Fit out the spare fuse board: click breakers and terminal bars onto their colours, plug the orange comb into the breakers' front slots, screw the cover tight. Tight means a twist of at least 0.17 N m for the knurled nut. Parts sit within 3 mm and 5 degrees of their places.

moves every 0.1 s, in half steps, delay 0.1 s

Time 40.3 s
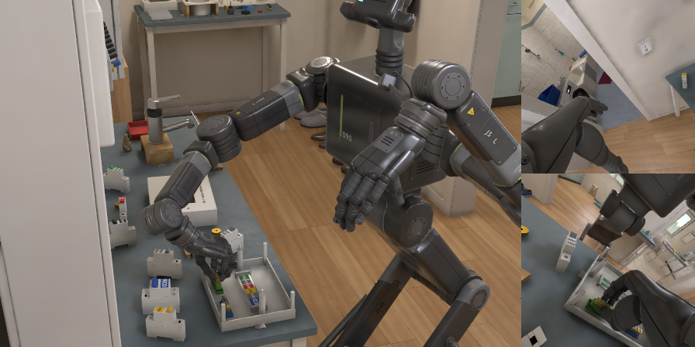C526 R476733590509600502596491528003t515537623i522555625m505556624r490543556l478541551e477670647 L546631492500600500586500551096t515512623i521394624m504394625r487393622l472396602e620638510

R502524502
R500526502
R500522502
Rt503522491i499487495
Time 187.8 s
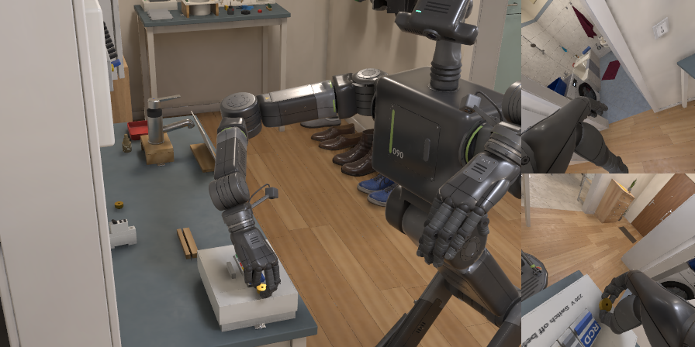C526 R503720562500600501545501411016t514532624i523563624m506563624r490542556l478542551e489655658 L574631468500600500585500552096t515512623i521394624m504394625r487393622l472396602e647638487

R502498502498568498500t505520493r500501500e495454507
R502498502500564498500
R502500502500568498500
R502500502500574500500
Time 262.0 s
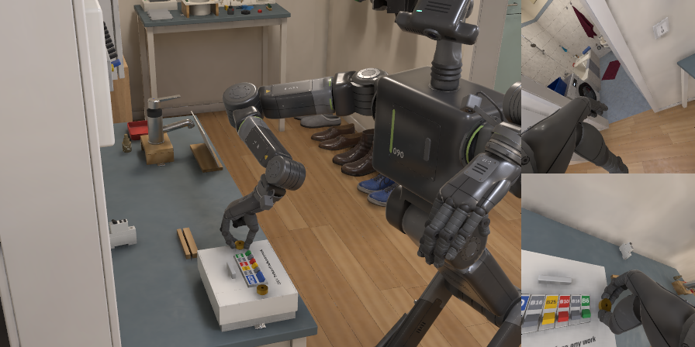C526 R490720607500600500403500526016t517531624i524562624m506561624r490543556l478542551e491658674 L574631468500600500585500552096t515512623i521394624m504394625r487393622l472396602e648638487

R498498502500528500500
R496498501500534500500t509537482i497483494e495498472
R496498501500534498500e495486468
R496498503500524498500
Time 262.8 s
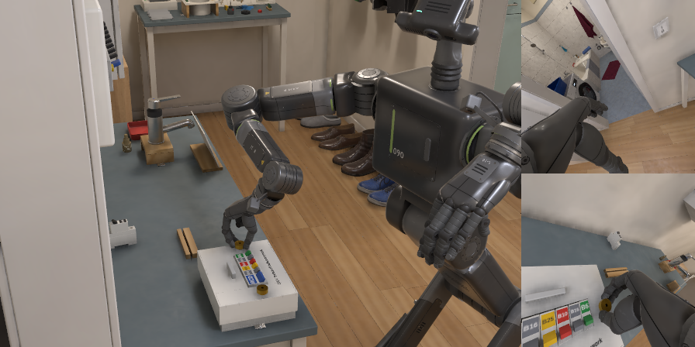C526 R490720607500600499412501548016t514531624i523562625m506562624r490543556l478542551e490658669 L574631468500600500585500552096t515512623i521394624m504394625r487393622l472396602e648638487

R498498502t507516495i499493498m500493497
R498496502t499500500i500499500m501500500e497486494
R500494502t500499500i500501500m500501500e496480490
R502492502t500499500i500502500m500501500e496478490
R504480501t501499500i500502500m500502500e496468490
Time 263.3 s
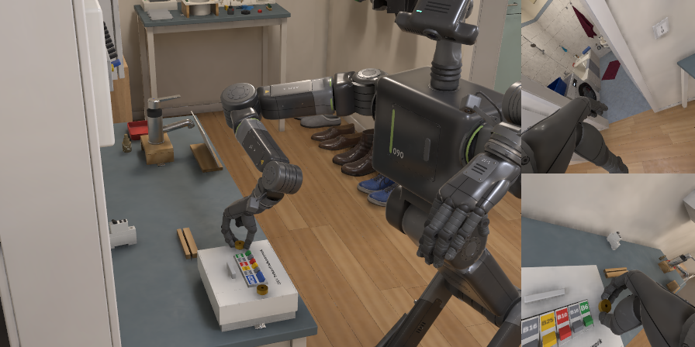C526 R490720607500600500413501549020t513528624i524563625m507564625r490543556l478542551e489655667 L573631468500600500585500552096t515512623i521394624m504394625r487393622l472396602e647638487

R502458502t501498500i500502500m500502500e495446493
R509434505t501493500i500506500m500507500r500499502l500499501e496422490
R524420508t501489500i500512500m500512500r500498504l500499504e500406490
R537410514t501486500i500516500m500516500r500497505l500499503e507390491 Le505496503
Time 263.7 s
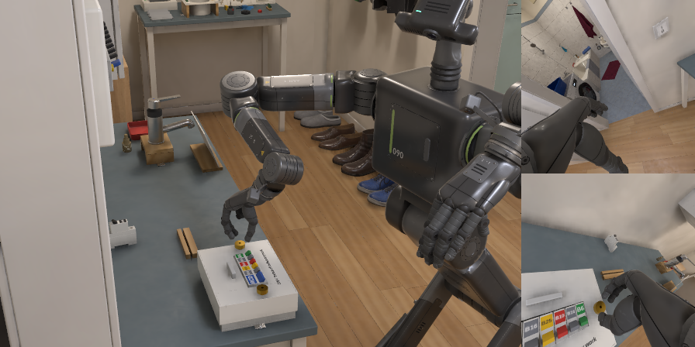C526 R491710607500600500413500549029t514524624i524568625m507569625r490543557l478541551e489640666 L574631468500600500585500552096t515512623i521394624m504394625r487393622l472396602e648638487

R548402518t501487500i500514500m500514500r500499506l501499505e517378491 Le498502498
R548414518m500508501l500500503e521390494
R539434514502500500500r500500504l500500503e523412492
R522458510l500500502e517444495
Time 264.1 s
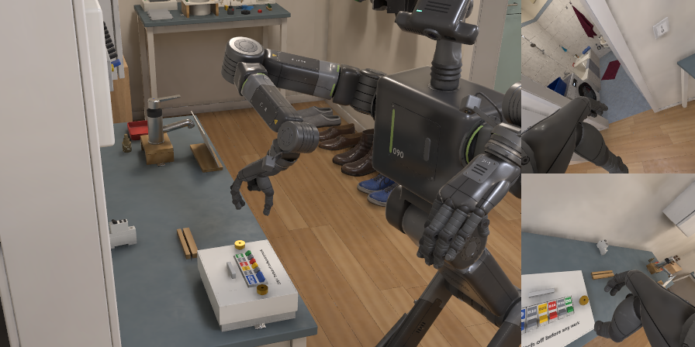C526 R500693609500600499413500549058t515510624i524583625m507584625r490541563l478540557e492619665 L574631468500600500585500552096t515512623i521394624m504394625r487393622l472396602e647638487

Rr500500502
Rr500500502
Rl501500501
hold
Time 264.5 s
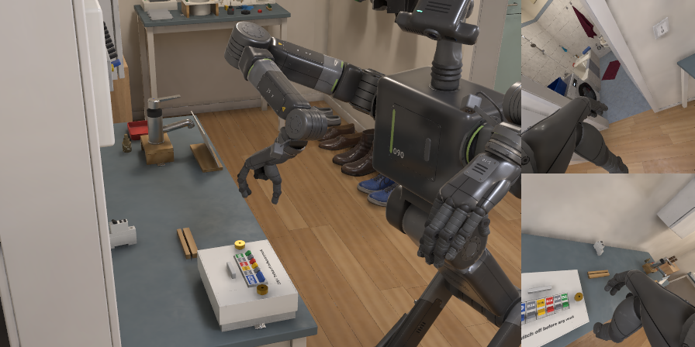C526 R502689610500600500413500549060t515509624i524584625m507584626r490541565l478540558e494616665 L574631468500600500585500552096t515512623i521394624m504394625r487393622l472396602e647638487

Rl500499501
Rl500499501
R500498502
hold
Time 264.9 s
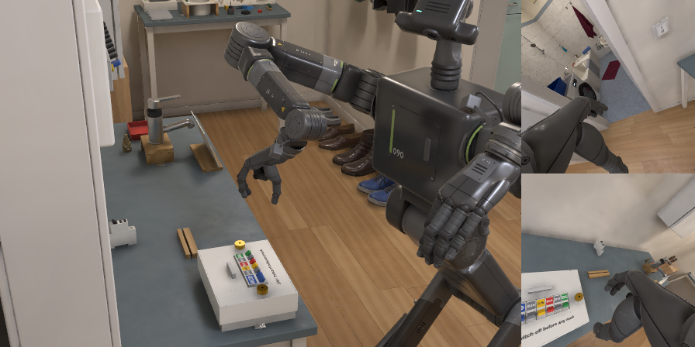C526 R502689610500600500413500549060t515509624i524584625m507584626r490540566l478539559e493616665 L574631468500600500585500552096t515512623i521394624m504394625r487393622l472396602e647638487

hold
hold
hold
hold
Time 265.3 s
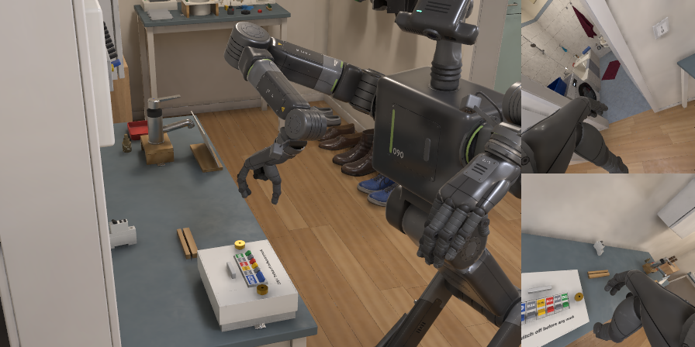C526 R502689610500600500413500549060t515509624i524584625m507584626r490540566l479539560e493616665 L574631468500600500585500552096t515512623i521394624m504394625r487393622l472396602e647638487

done
